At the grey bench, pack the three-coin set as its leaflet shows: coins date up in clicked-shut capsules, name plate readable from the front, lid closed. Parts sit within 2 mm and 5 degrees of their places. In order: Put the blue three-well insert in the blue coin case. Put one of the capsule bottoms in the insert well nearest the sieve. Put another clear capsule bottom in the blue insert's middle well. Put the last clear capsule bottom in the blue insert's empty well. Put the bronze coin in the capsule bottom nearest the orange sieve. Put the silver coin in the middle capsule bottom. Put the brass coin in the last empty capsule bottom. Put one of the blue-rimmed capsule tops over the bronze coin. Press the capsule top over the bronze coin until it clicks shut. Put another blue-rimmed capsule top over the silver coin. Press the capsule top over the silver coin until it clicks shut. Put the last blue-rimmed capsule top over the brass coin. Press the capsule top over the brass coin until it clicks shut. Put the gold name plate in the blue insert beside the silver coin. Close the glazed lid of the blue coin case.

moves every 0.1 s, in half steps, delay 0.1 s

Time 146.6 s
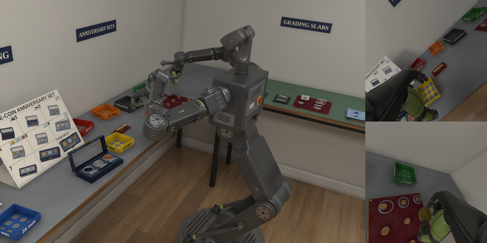C527 R497704787508600503470499595022t516521607i517571608m506545563r490543556l478542551e576647778 L463687646500600500583500445077t515499625i524407625m506407626r490460566l478461560e483664560

hold
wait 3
B500502502
B500508510
R503498499 B500516522
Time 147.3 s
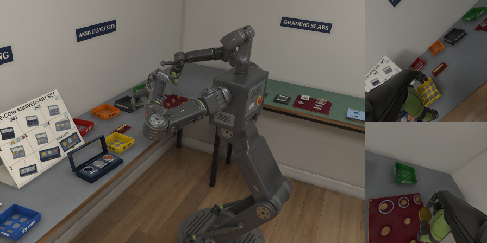C527 R496704787508600503470499595022t516521607i517571608m506545563r490543556l478542551e576647778 L462687646500600500584500445077t515499625i524407625m506407626r490460566l478461560e483664560

B499525533
B498534544
B498542553
B498547562
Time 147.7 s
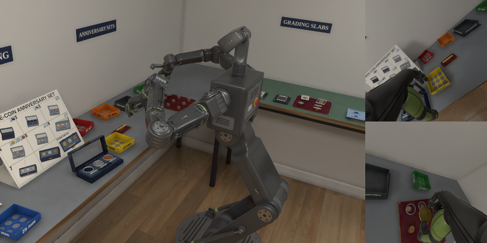C527 R476705767507600504460500591022t516521607i517571608m506545563r490543556l478542551e560647768 L458687623500600499589500454077t515499625i524407625m506407625r490460566l478461560e487664543

B497552568
B496556573
B495559577
B495560580
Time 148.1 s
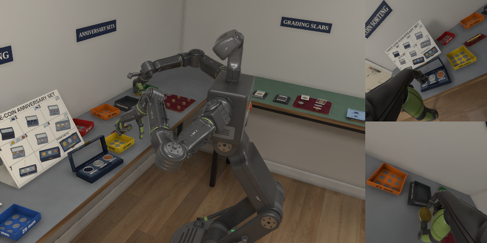C527 R444705723506600505442500581022t516521607i517571608m506545563r490543556l478542551e527647743 L456687578500600499596500474077t515499625i524407625m506407625r490460566l478461560e500664507

B495561580
R503496499 B496560578
B496558575
B496554571
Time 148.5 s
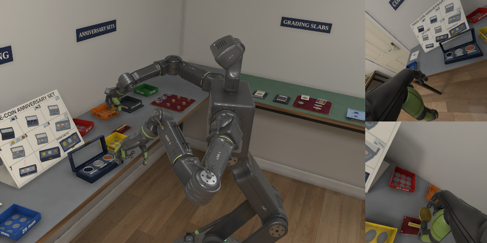C527 R420704665505600507424499565022t516521607i517571608m506545563r490543556l478542551e496647704 L465687527500600500600500497077t515499625i524407625m506407625r490460566l478461560e525664469

B496549564
B497543557
B498536547
B499528538
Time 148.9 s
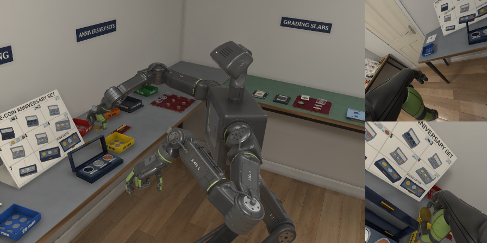C527 R411704617503600508413499550022t516521607i517571608m506545563r490543556l478542551e478647668 L481687489500600500599500516077t515499625i524407625m506407626r490460566l478461560e551664442

B500520527
B500511516
hold
hold
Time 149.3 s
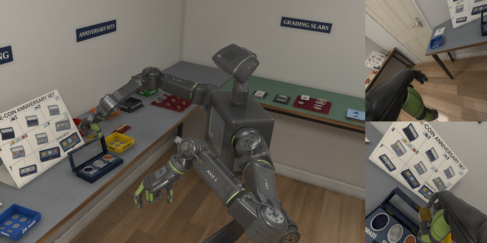C527 R410704598503600508410499544022t516521607i517571608m506545563r490543556l478542551e472647651 L489687476500600500597500523077t515499625i524407625m506407626r490460566l478461560e564664433

hold
hold
hold
hold
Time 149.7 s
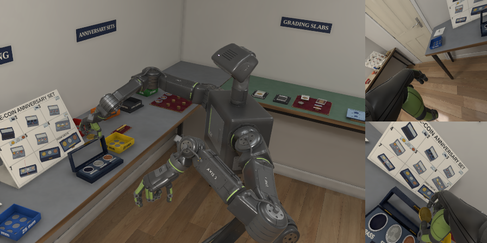C527 R410704600503600508410499544022t516521607i517571608m506545563r490543556l478542551e472647651 L488687478500600500597500522077t515499625i524407625m506407625r490460566l478461560e565664433

hold
hold
hold
R515506487500504500500
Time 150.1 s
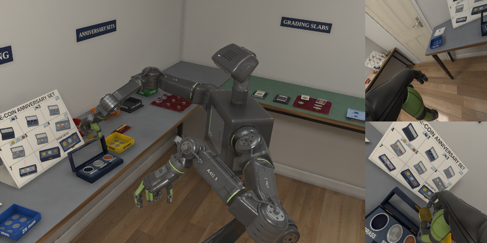C527 R410704599503600508410499544022t516521607i517571608m506545563r490543556l478542551e471647650 L488687477500600500597500522077t515499625i524407625m506407626r490460566l478461560e565664433

R528514469500508500500
R538522454501518498500
R542524449501528498500
R540526450503532499500
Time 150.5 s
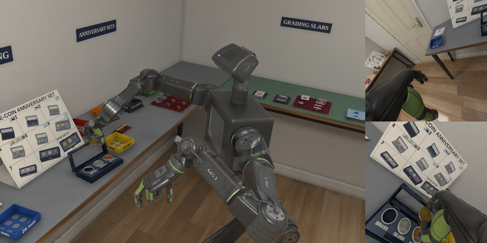C527 R416708592504600508415500553022t516521607i517571608m506545563r490543556l478542551e469648646 L489687477500600500597500522077t515499625i524407625m506407625r490460566l478461560e565664433

R534526457503532499500
R523530458502532496500
R511536459500532496500e486516427
R494550466501528498500e490516429
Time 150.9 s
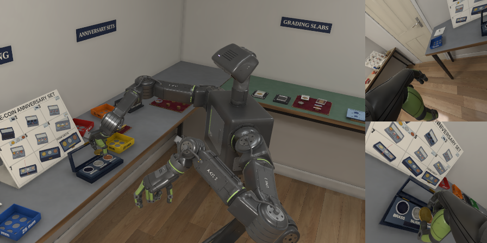C527 R422715582508599508430500571022t516521607i517571608m506545563r490543556l478542551e466652633 L489687477500600500597500522077t515499625i524407625m506407626r490460566l478461560e565664433

R479556479500520500500e493524441
R478546496500510500500
R480532508500504500500
R486516511
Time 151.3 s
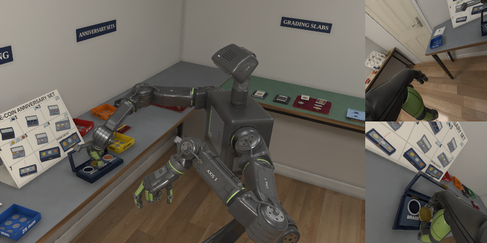C527 R418725578510599508440500580022t516521607i517571608m506545563r490543556l478542551e464657621 L488687477500600500597500522077t515499625i524407625m506407625r490460566l478461560e565664433

R494510508
R497504505
hold
hold
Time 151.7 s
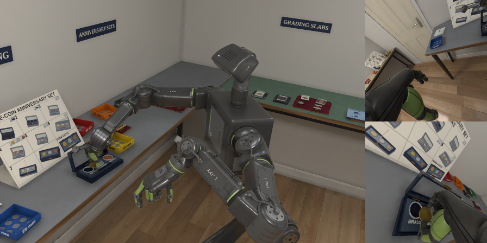C527 R416728579510599507440500580022t516521607i517571608m506545563r490543556l478542551e464658620 L489687477500600500597500522077t515499625i524407625m506407626r490460566l478461560e565664433

hold
hold
R487506498
R475514492501498498500
R478518491
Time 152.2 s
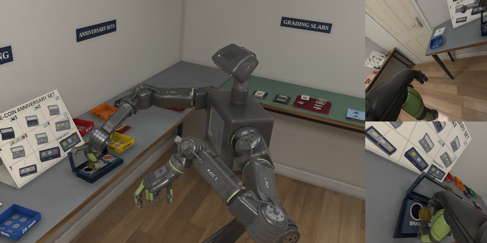C527 R414729579510599507440500580022t516521607i517571608m506545563r490543556l478542551e464659619 L489687477500600500597500522077t515499625i524407625m506407626r490460566l478461560e565664433

R489514495
R496508500
R499504502
R500500500
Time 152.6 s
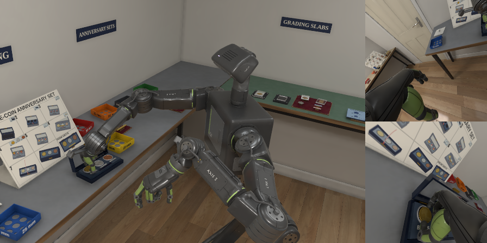C527 R412732577510599508439500579022t516521607i517571608m506545563r490543556l478542551e464661615 L488687477500600500597500522077t515499625i524407625m506407625r490460566l478461560e565664433

R498498499
R498498499
hold
hold
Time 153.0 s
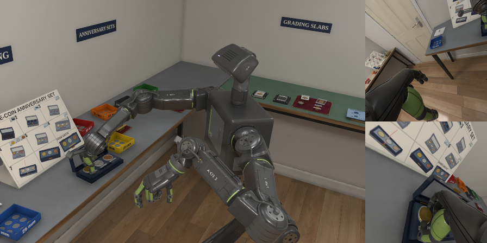C527 R411732577510599508439500579022t516521607i517571608m506545563r490543556l478542551e464662614 L488687477500600500597500522077t515499625i524407625m506407625r490460566l478461560e565664433

Rt500503499i501495499
Rt500501500i500498500
Rt500499500i500501500
Rt500497500i500503500
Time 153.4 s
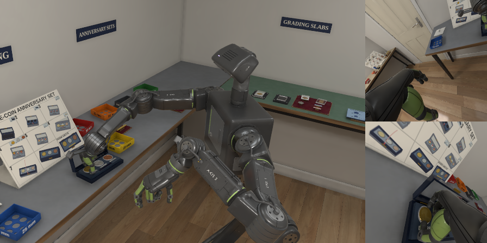C527 R411732577510599508439500579022t516521607i517571608m506545563r490543556l478542551e464662614 L489687477500600500597500522077t515499625i524407625m506407625r490460566l478461560e565664433

hold
Rt500499500i500503500m500499502r500499501l500499501
Rm500499505r500498504l500498504
R503490504m500500506l500499503
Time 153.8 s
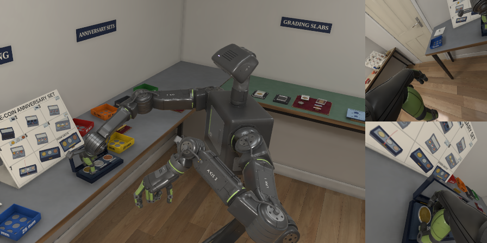C527 R411732577510599508439500579025t516519607i517574608m506545564r490542556l478541551e465662614 L488687477500600500597500522077t515499625i524407625m506407625r490460566l478461560e565664433

R504480502t500500499m500500506r500499507l501498505
R513468495i499500499m500500506l501500503
R522458491500498500500t500496501i499505501m500499505l500500503
R515446505499490502500t499494503i499506502r500500502l500500502
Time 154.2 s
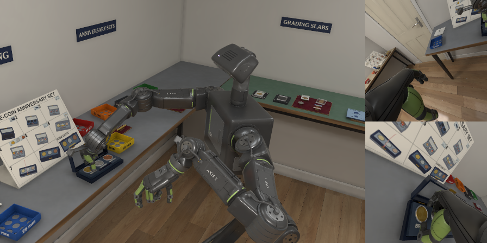C527 R413727576510599508439500579025t516519606i516574608m506544572r490541563l479540556e464660614 L488687477500600500597500522077t515499625i524407625m506407625r490460566l478461560e565664433

R500438527497480501500r500500502
R485444540496472503500l500500501
R480456541496468503500l500500501
R478464541498468504500
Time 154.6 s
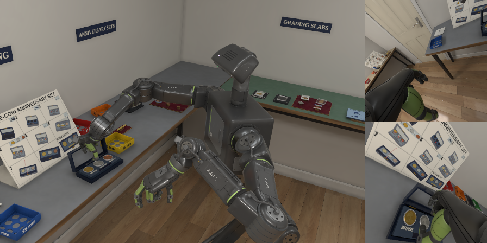C527 R412716581507599508427500568033t515513609i516580610m506544574r490541565l478540558e464652624 L489687477500600500597500522077t515499625i524407625m506407625r490460566l478461560e565664433

R476464541498468504500i499501500
R475462543496470503500l501500501
R473460547495472502500
R478466541496482503500
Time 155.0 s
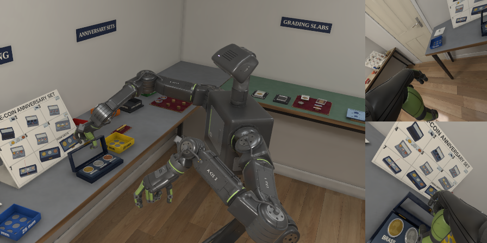C527 R406708590503600507413499550034t515513609i515580610m506544574r490541566l479540559e467647637 L488687477500600500597500522077t515499625i524407625m506407626r490460566l478461560e565664433

R483474530499492502500
R493486514 L502498501
R498494504
hold
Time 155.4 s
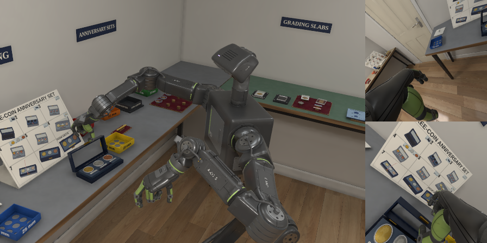C527 R403704594502600506410499544034t515513609i515580610m506544574r490541566l479540559e469645643 L488687477500600500597500522077t515499625i524407625m506407626r490460566l478461560e565664433

hold
hold
B500495494
B501487484
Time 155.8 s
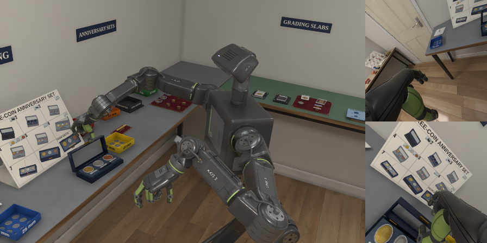C527 R403704594502600506411499545034t515513609i515580610m506544574r490541566l479540559e469645643 L488687477500600500597500522077t515499625i524407625m506407625r490460566l478461560e565664433

B502477472
B503469461
B503460451
B503453442
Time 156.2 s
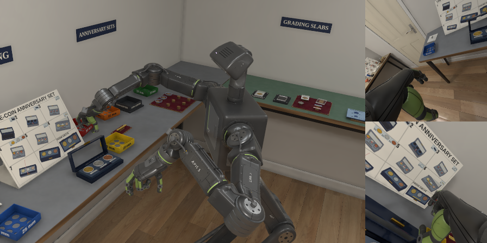C527 R403704620503600506415499553034t515513609i515580610m506544574r490541566l479540559e472645659 L477687495500600500599500513077t515499625i524407625m506407625r490460566l478461560e551665441

B503446434
B503442428
B502439424
R504496502 B502437421
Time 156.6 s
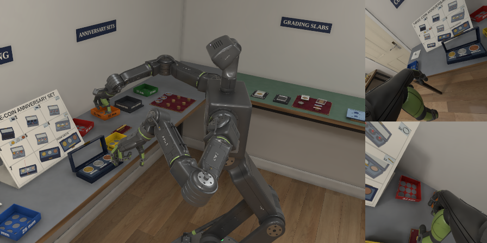C527 R411704674504600506427499569034t515513609i515580610m506544574r490541566l479540559e486645696 L459687537500600500600500493077t515499625i524407625m506407626r490460566l478461560e523664468

B502436421
B503436421
B503438424
B503442428
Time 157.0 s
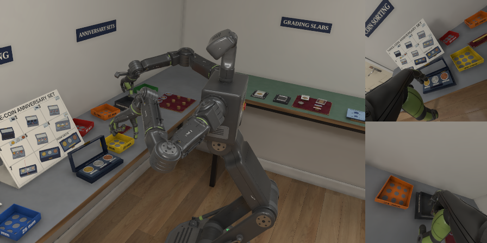C527 R434704734505600504446499584034t515513609i515580610m506544574r490541566l479540559e513645738 L449687590500600500595500470077t515499625i524407625m506407625r490460566l478461560e495664507

R503498499500498500500 B502447434
B502454442
B502461451
B503469461
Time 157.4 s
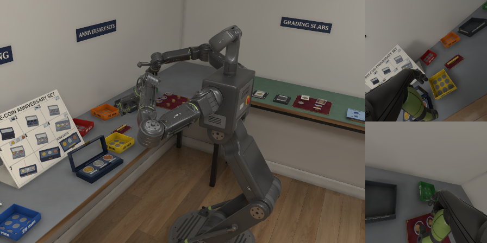C527 R463705778506600503462500592034t515513609i515580610m506544574r490541566l479540559e542645768 L451687633500600499588500452077t515499625i524407625m506407625r490460566l478461560e479664545

B502477472
B501486483
hold
hold
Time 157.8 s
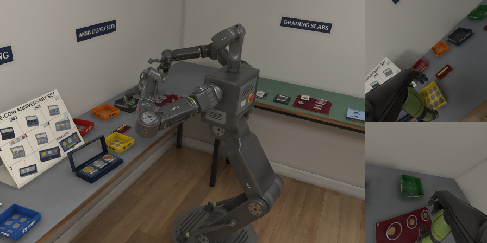C527 R477705793506600502469500595034t515513609i515580610m506544574r490541566l479540559e558645779 L453687650500600499584500446077t515499625i524407625m506407626r490460566l478461560e475664563

hold
hold
hold
hold
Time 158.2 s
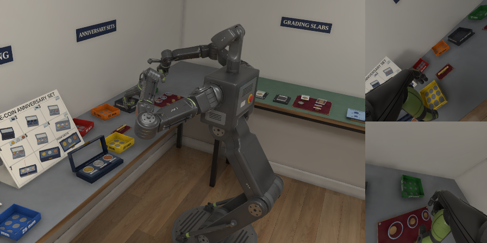C527 R476704792506600503468499595034t515513609i515580610m506544574r490541566l479540559e558645779 L452687648500600500584500446077t515499625i524407625m506407625r490460566l478461560e474664563

hold
hold
hold
R513514515500496500500
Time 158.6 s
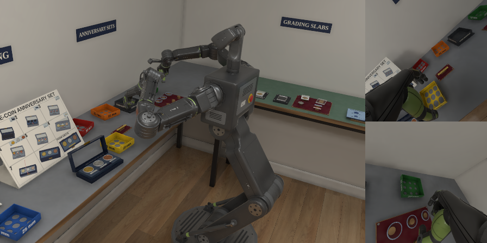C527 R476704792506600503468499595034t515513609i515580610m506544574r490541566l479540559e558645779 L453687649500600500584500446077t515499625i524407625m506407625r490460566l478461560e474664563

R526530535499488502500
R535540548498478504500
R536542550499470506500
R535540548499466506500
